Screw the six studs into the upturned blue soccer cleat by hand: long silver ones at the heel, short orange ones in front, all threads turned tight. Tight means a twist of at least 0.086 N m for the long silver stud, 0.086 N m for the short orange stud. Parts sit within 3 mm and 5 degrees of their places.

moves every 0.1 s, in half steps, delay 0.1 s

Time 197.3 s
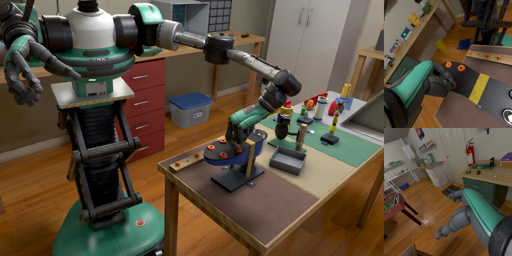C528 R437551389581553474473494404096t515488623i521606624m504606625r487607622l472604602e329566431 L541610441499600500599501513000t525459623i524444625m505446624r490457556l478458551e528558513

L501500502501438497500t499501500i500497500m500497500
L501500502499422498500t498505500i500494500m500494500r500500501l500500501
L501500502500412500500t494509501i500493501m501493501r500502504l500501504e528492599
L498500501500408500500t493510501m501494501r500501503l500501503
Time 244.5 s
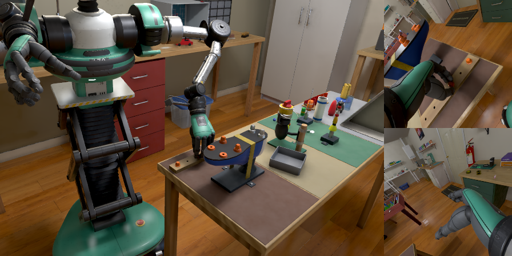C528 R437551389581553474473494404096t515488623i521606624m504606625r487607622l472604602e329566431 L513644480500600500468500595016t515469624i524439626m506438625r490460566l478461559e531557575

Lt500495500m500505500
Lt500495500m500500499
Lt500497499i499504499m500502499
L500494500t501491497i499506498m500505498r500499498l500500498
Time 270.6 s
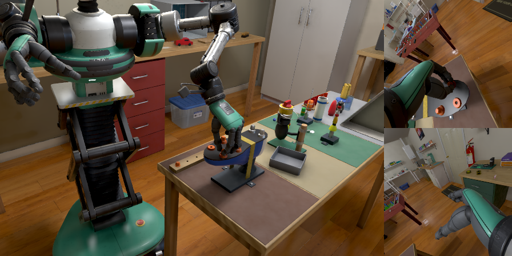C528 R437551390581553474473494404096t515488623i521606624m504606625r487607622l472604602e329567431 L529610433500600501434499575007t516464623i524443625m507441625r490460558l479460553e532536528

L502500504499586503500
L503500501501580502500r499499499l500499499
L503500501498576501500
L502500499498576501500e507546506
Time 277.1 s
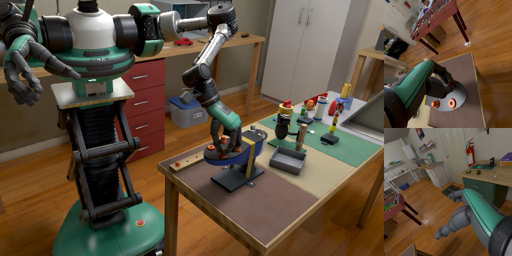C528 R437551389581553474473494404096t515488623i521606624m504606625r487607622l472604602e329566431 L529610433500600501420499560005t517463624i524444625m505441624r491460559l479460553e532536528

L502498504498598501500t498486495i498506498m500508497r499499498l500499499
L501500502498586501500
L503500501499580503500
L503500501499578503500t498487495i499507497m500510496r500499499l500499499
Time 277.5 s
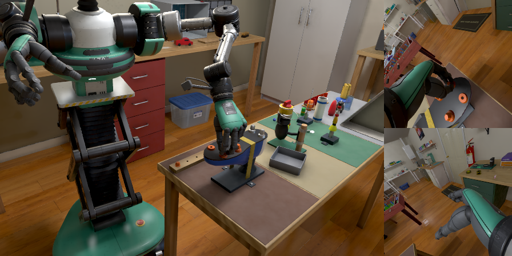C528 R437551390581553474473494404096t515488623i521606624m504606625r487607622l472604602e329566431 L529610433500600501476499597005t516462624i523444625m505440625r490459557l479459552e535539538

L503500501498576501500
L502498499498578501500e505554491
L502498499500586500500i499506498r500498499e502570475
L502498499499596503500
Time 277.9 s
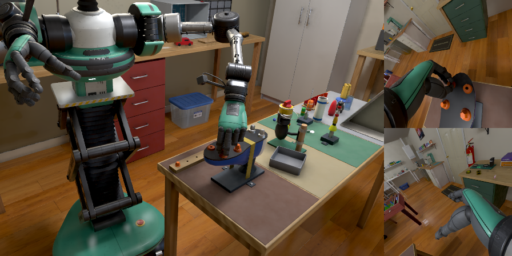C528 R437551390581553474473494404096t515488623i521606624m504606625r487607622l472604602e329567431 L530610433500600501532500595005t516463624i523446624m505441625r490458556l478459551e536549536

L502500499499604503500
L502500499498608501500
L501498497499612498500e456510382
L501498497499606498500
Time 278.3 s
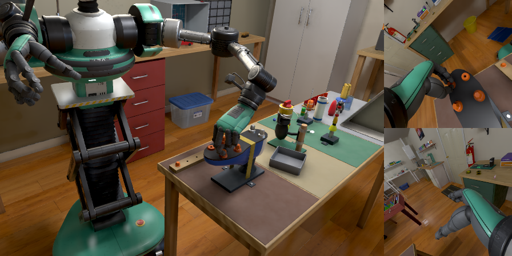C528 R437551390581553474473494404096t515488623i521606624m504606625r487607622l472604602e329567431 L530611433499600500582501557005t516463624i524446624m505442625r490457556l478459551e533555524

L499498498500568500500
L497498499502526499500
Lt497485494i499504498m501508496
hold
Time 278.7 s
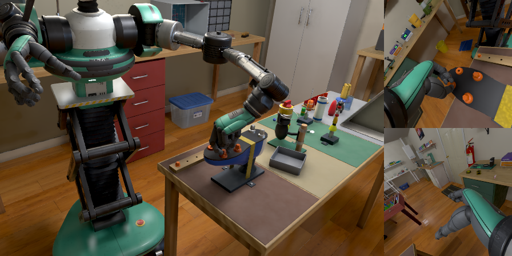C528 R437551389581553474473494404096t515488623i521606624m504606625r487607622l472604602e329567431 L530611433498600500599502511005t516464624i524446624m505442625r490457556l478459551e525556508

L499498498501500497500t498488496i499503499m500506497
Lt500496499i500501500m499502499
L499496498501496497500t501500500i500499500m499500500
L499496498501490497500t501501500i500499500m499499500
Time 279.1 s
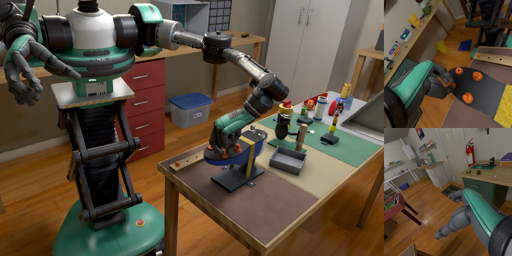C528 R437551390581553474473494404096t515488623i521606624m504606625r487607622l472604602e329567431 L530610433498600500599502510006t515465624i524446624m505442625r490457556l478459551e525556508

L499496498501480497500t501501500i500498500m500498500
L500496500499460498500t500502500i500497500m500497500
L498498501500440500500t500504500i500493500m500495500r500501501l500501501e537492569
L499500503500418500500t499505499i500491500m501496500r500501502l501502503
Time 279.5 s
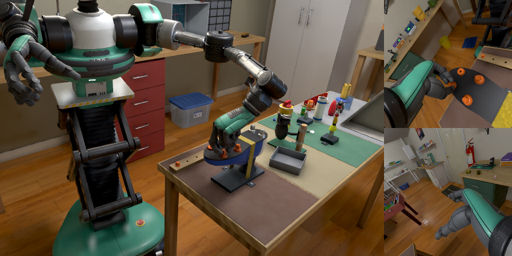C528 R437551389581553474473494404096t515488623i521606624m504606625r487607622l472604602e329567431 L530610433500600500597500525010t516467624i524444624m505440625r490457556l478459551e528556513

L501500502502404499500t499503500i500492501r500502506l501502505
L501498502500398500500i500496501r500501504l500501503e526478594
L498498501500400500500i500499501r500501507l500500502
L498498501497406499500i500501500r500501505l500500502
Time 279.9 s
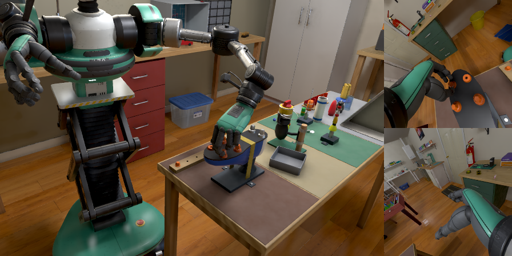C528 R437551390581553474473494404096t515488623i521606624m504606625r487607622l472604602e329567431 L530610433499600501555499584021t515471624i524435625m506436625r490459561l478461555e536551535

L497500499499414498500
L497500499500418500500
L497500499500418500500r500500501l500500502
L499500498500418500500e500506496
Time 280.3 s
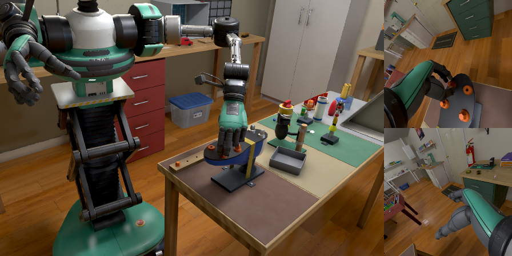C528 R437551390581553474473494404096t515488623i521606624m504606625r487607622l472604602e329567431 L529610433500600501496499600020t515471624i524435625m506436625r490460565l478461557e536547540

L499498498500412500500
L502500499500402500500l501500501
L503498497501396497500
L501502497502394499500
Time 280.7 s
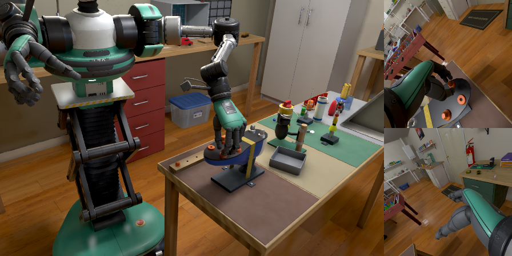C528 R437551390581553474473494404096t515488623i521606624m504606625r487607622l472604602e329567431 L529610433499600500444499583020t515471624i524435625m506436625r490460566l478461559e536548536

L501500497502392499500
L501502497502394499500e465496406
L500502500504424498500
L500498500502464499500
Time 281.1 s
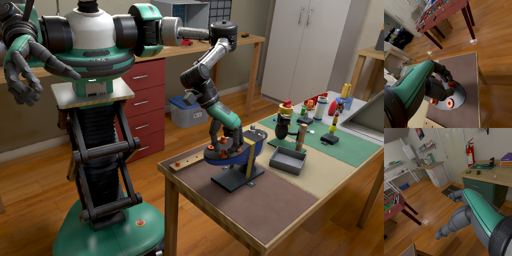C528 R437551390581553474473494404096t515488623i521606624m504606625r487607622l472604602e329567431 L530611432499600499402499522020t515471624i524435625m506436625r490460566l479461559e531549519

hold
hold
L499500503502500499500
L498500501
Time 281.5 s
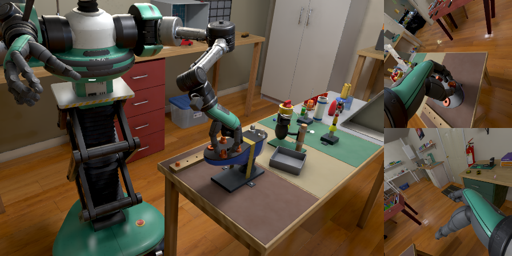C528 R437551390581553474473494404096t515488623i521606624m504606625r487607622l472604602e329567431 L530610433499600500400499506020t515471624i524435625m506436625r490460566l479461559e529548515

Lt500496500i500503500m500503500
L500500500500502500500t500495500i500504500m500504500
L500500500500506500500t500495500i500505500m500504500
L501500502500508500500t500495500i500505500m500504500
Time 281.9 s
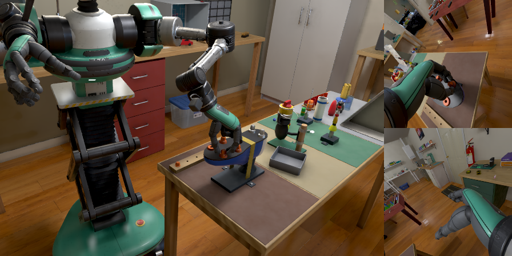C528 R437551389581553474473494404096t515488623i521606624m504606625r487607622l472604602e329567431 L529610433500600500400500507014t515467624i524438625m506439625r490460566l479461559e529548515

L501498502500514500500t500496500i500505500m500504500
L500498500500530500500t500497499i499500500m500501500e511490524
L498500501500552500500t501491497i499502499m500503498r500500497l500500498
L499500503499580503500t501485494i499505497m500506496
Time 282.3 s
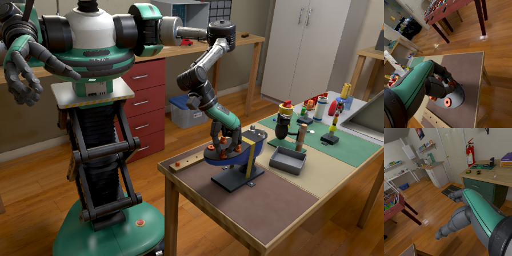C528 R437551389581553474473494404096t515488623i521606624m504606625r487607622l472604602e329567431 L529610432500600500403500523009t515465625i524442625m506441625r490460566l479461559e531547520

L499500503499598503500i499506497l500500497
L499500503498606501500t501485495i499507498m500508497r500500497e521502583
L501498502498606501500i499506498l501499498
L501498502498600501500r500500497l501499498
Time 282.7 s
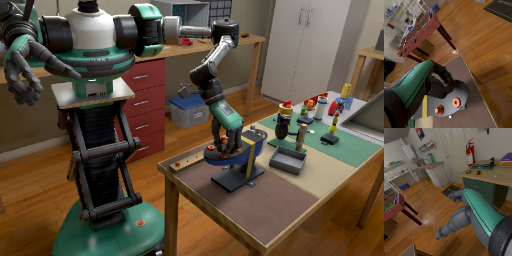C528 R437551390581553474473494404096t515488623i521606624m504606625r487607622l472604602e329566431 L529611433500600501440499580006t516463624i524443625m507440625r490460562l479461556e536548536

L501500502498592501500m499509497r500500497l501499498
L500500500498586501500l500500498
L500500500499584503500r500500497l500500498
L500498500498584501500
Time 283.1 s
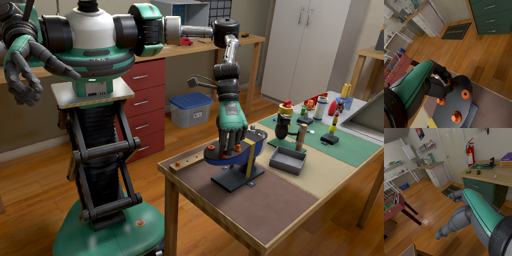C528 R437551390581553474473494404096t515488623i521606624m504606625r487607622l472604602e329567431 L530611433500600500501500600006t516463624i524444624m506441625r491460559l479460553e536550540

L500500500500590500500
L500500500500596500500t500485494r499499499l500499499
L500500500498604501500
L500500500498608501500
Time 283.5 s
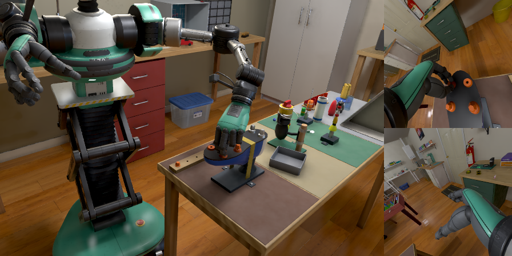C528 R437551390581553474473494404096t515488623i521606624m504606625r487607622l472604602e329567431 L530611433500600501562500579006t516463624i524444624m506441625r490459557l479459552e534556530

L499500498500610500500r500499499l500499499
L499500498500604500500
L497498499500570500500
L497498499502530499500i499504499m500507497r500498499
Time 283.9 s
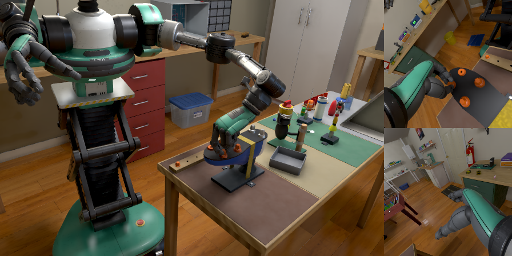C528 R437551390581553474473494404096t515488623i521606624m504606625r487607622l472604602e329567431 L530611433499600499599502516006t516464624i524444624m506442625r490458556l478458551e526558509

hold
hold
L497498499501498497500t499487496i499503499m500505498
L497496499501496497500t500495498i500501499m500502499
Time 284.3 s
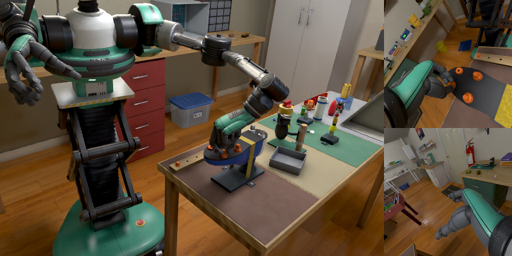C528 R437551390581553474473494404096t515488623i521606624m504606625r487607622l472604602e329567431 L530611433498600500599502510006t516464624i523444625m506442625r490457556l478458551e525558508

L497496499501490497500t500501500i500499500m500499500r500501500
L498496501499480498500t500501500m500499500e519492526
L498496501499460498500t500501500i500498500m500498500
L501498502499440498500t500501499i500497500m500497500
